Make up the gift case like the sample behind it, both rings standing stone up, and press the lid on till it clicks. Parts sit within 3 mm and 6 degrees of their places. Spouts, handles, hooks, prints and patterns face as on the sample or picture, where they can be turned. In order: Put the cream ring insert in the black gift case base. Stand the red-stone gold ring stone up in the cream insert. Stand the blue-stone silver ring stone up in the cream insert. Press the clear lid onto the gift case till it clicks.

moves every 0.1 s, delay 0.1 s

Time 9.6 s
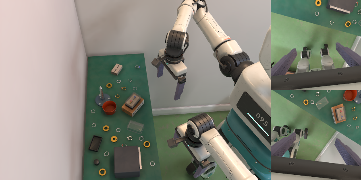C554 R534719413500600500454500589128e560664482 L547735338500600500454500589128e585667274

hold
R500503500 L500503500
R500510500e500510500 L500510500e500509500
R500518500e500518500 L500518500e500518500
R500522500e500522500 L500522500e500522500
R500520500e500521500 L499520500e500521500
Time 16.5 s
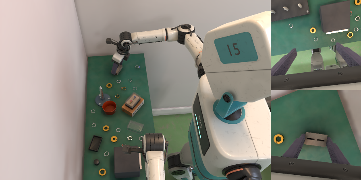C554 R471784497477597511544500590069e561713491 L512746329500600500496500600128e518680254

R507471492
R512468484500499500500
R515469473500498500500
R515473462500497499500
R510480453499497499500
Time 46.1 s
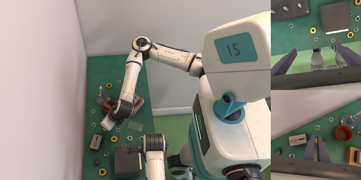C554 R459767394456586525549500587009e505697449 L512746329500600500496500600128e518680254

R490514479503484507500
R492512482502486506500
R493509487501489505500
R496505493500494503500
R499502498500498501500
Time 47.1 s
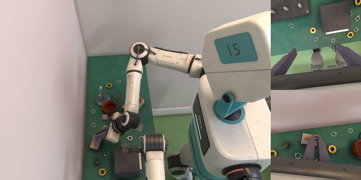C554 R453775383440579513521500598009e504700445 L512746329500600500496500600128e518680254

R499505501
R500505500
R500504500
R501503500500499500500
hold
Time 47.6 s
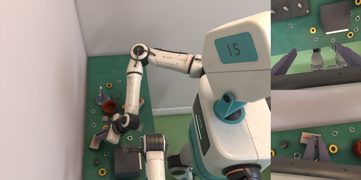C554 R453778383439578513521500598009e504702445 L512746329500600500496500600128e518680254

hold
R500502500
hold
R500504500
R500507500500500499500
R501507500499500493500
R502505500497500488500
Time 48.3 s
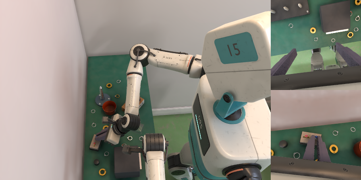C554 R453779383440579513521500598009e504703445 L512746329500600500496500600128e518680254

R501504500496500486500
R501505500497500486500
R501504500498500491500
hold
R501504500500500499500
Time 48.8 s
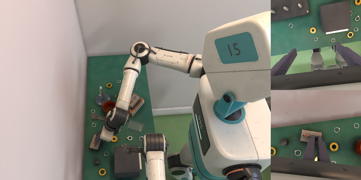C554 R453780383457590509521501598009e504701446 L512746329500600500496500600128e518680254

hold
R501504500500500499507
R500502500
R500500501500500500500
hold
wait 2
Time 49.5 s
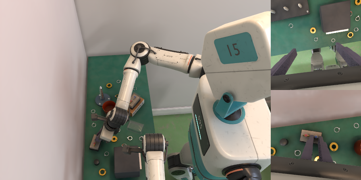C554 R453780383457590509521500598016e504701446 L512746329500600500496500600128e518680254

hold
hold
R500490500
R502481501500500499540
R512479505499501494540
R524482509498502489540
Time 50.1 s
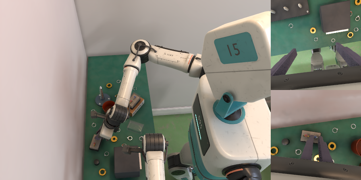C554 R454775383459591509521500598016e505699447 L512746329500600500496500600128e518680254

R533489513497503485540
R538496515496504483529
R540499516496504483500
R541501516496504483500
R541502515495504482500
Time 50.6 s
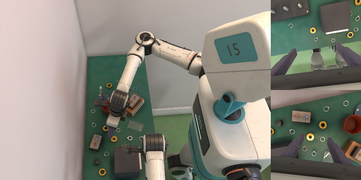C554 R474770391487599504527500596076e510696457 L512746329500600500496500600128e518680254

R541502516495504482500
R539505515495504483500
R536508513495503484500
R527510510496503487500
R517510506497502490500
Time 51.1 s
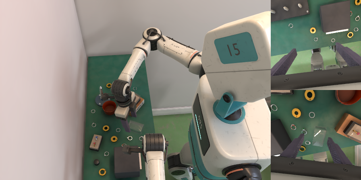C554 R495773399518598493534500594076e518700468 L512746329500600500496500600128e519680254

R509507503
hold
R500500500500500500500
hold
R500501500500500500484
R500506500
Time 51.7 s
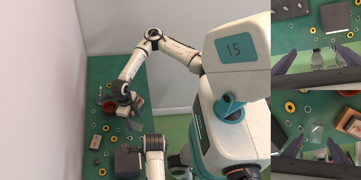C554 R498775400524597491535500594076e520702470 L512746329500600500496500600128e518680254

R501511500e500501500
R500516500
R500518500
R500516500
R500511501
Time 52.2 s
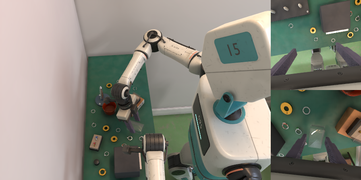C554 R499783400524597491535500594060e520704470 L512746329500600500496500600128e518680254

R500505500500499500500
R500502500
hold
R500500500500500500476
hold
hold
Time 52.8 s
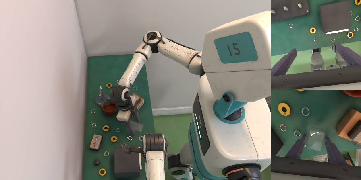C554 R499785400524597491534500594060e520705469 L512746329500600500496500600128e518680254

hold
hold
hold
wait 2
R500490500
R500481499500502500500
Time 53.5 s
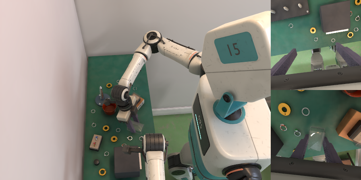C554 R499785400524597491534500594045e520705469 L512746329500600500496500600128e518680254

R496476498500507500500
R490476496500512500500
R486480494500516500500
R483486492500517500500
R481492491500517500500
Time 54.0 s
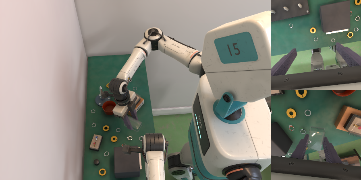C554 R495773398522597487550500587045e520701470 L512746329500600500496500600128e518680254

R480495490499518500500
R479497490499518500500e494497493
R479498490500518500500e493496492
R479499490500518501500
R479500491500517501500
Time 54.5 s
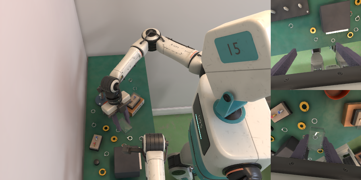C554 R484770393517596480576500565045e516700466 L512746329500600500496500600128e518680254

R478500491500517500500
R479500490500518500500
R479500490500518501500
R478500491500517501500
R478500491500517500500
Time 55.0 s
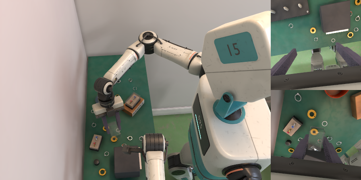C554 R472770388509597476593500536045e513700462 L512746329500600500496500600128e518680254

R478500491500518500500
R479501491500518501500
R479501491500518501500
R478501491500517500500
R479501492500517500500
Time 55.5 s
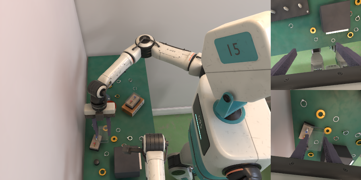C554 R460771383501597474600500502045e509700456 L512746329500600500496500600128e518680254

R482502493500515501500
R486502495500512501500
R493501497
hold
R500500500
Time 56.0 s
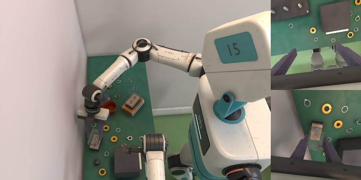C554 R451771379494597475598500478045e506700451 L512746329500600500496500600128e518680254

hold
R500500500500501501500
R501504499502501503500e500494501
R501507498505500505500e499494498
R501508497506499506500
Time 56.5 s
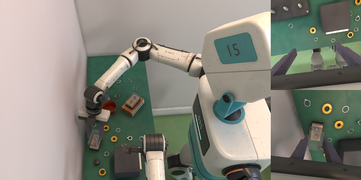C554 R451773379491597477597504477045e506699451 L512746329500600500496500600128e519680254

R501508498506500506500
R501508499504500504500
R500507500
R500506500
R500504500
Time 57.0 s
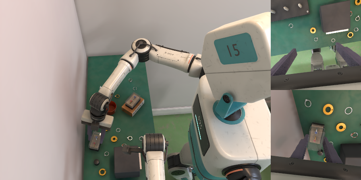C554 R452777378484598484597512479045e505699449 L512746329500600500496500600128e519680254

R499502502
R498501504500500499500
R498501503497500497500
R498502502494500495500
R499504501494500494500
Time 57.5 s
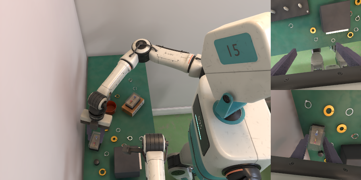C554 R451778379488597481597508479045e506700450 L512746329500600500496500600128e519680254

R499504501494500494500
R500505500496500496500
R500506500
R500505499
R500505500
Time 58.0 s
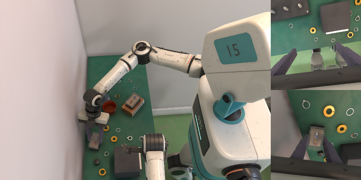C554 R451781380494596474598500478045e506704450 L512746329500600500496500600128e519680254

R501507500
R501510500
R501512500
R500513500
R500513500
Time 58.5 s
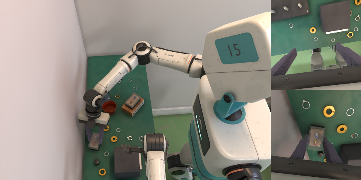C554 R451781380494597475598500478045e506704450 L513746329500600500496500600128e519680254

hold
hold
R500507500
R500501500
R500498500
R500496500
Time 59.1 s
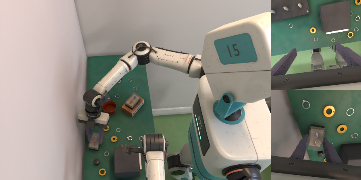C554 R451781380495597475598500478045e506704450 L512746329500600500496500600128e519680254

hold
hold
hold
R499502500
R500503500500500500518
R500503500
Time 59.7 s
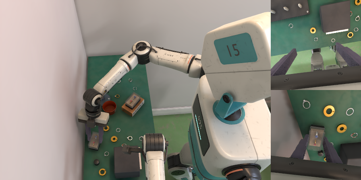C554 R450780380494596474598500478045e506704450 L512746329500600500496500600128e519680254

R500501500
hold
hold
hold
hold
hold
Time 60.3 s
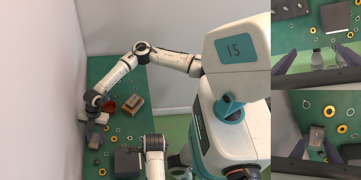C554 R451781380494597474598500478061e506704450 L512746329500600500496500600128e519680254

hold
hold
R500492500
R500483500
R502474500
R506469500
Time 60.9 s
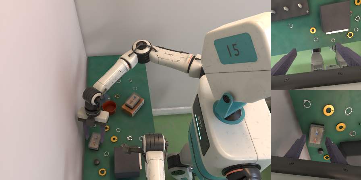C554 R451776380494596474598500478063e506703450 L512746329500600500496500600128e519680254

R510467501
R512468502
R514468501
R516469501
R513474502
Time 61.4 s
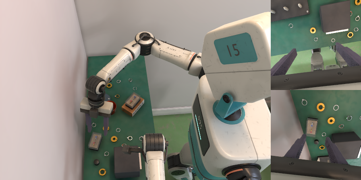C554 R457758380494596474598500478063e508695455 L512746329500600500496500600128e519680254

R510481501
R505490500
hold
hold
R500501500
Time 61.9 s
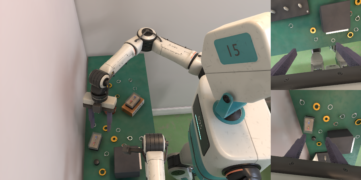C554 R460751380494596474598500478063e510691457 L512746329500600500496500600128e519680254

hold
hold
hold
hold
hold
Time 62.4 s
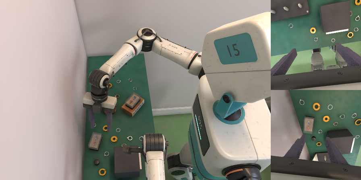C554 R460751380494596474598500478063e510691457 L512746329500600500496500600128e519680254

hold
hold
hold
hold
hold
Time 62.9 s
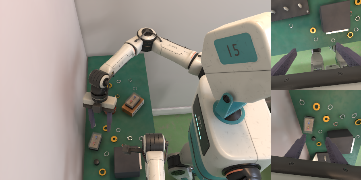C554 R460751380494596474598500478063e510691457 L512746329500600500496500600128e519680254

done
